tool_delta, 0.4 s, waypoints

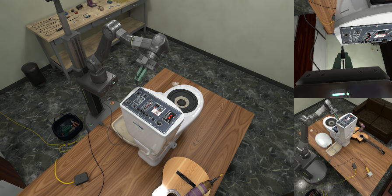R -42 638 668, -52 57 -63, 77 1 -63, 10. Camera 1351, 1 77 64, 100 -1 0

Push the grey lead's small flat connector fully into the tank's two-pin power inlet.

R520519530499499499490
